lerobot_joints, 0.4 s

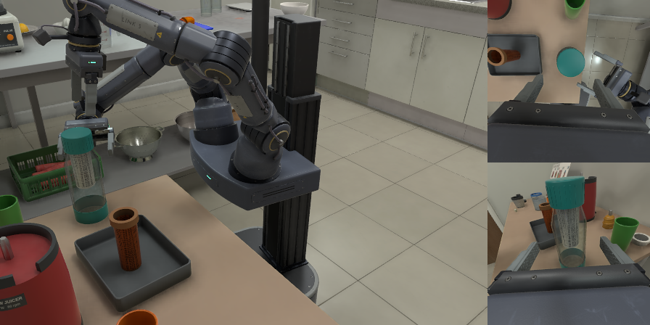R joints 126 -68 113 98 124 93 54, 532 96 147, 24 95 -20, 97 -24 0, 110. L joints 12 34 61 61 -51 103 -140, 525 172 307, 17 -1 -99, 13 -99 3, 90. Torso joints 406. Base. Camera 629 1156 659, -41 -78 -48, -89 46 1
{"right_j1.pos": 125.9, "right_j2.pos": -68.3, "right_j3.pos": 112.7, "right_j4.pos": 98.1, "right_j5.pos": 123.9, "right_j6.pos": 92.7, "right_j7.pos": 54.1, "right_grip.pos": 100, "left_j1.pos": 12.3, "left_j2.pos": 33.6, "left_j3.pos": 60.6, "left_j4.pos": 61.4, "left_j5.pos": -51.2, "left_j6.pos": 102.5, "left_j7.pos": -139.8, "left_grip.pos": 81, "t1.pos": 405.6, "forward.pos": 0.0, "left.pos": 0.0, "turn_left.pos": 0.0}

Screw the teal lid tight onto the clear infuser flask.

{"right_j1.pos": 126.3, "right_j2.pos": -65.4, "right_j3.pos": 110.2, "right_j4.pos": 99.5, "right_j5.pos": 120.7, "right_j6.pos": 94.9, "right_j7.pos": 54.8, "right_grip.pos": 100, "left_j1.pos": 14.1, "left_j2.pos": 29.2, "left_j3.pos": 62.2, "left_j4.pos": 64.1, "left_j5.pos": -50.1, "left_j6.pos": 100.4, "left_j7.pos": -139.3, "left_grip.pos": 81, "t1.pos": 405.9, "forward.pos": 0.0, "left.pos": -0.1, "turn_left.pos": 0.0}
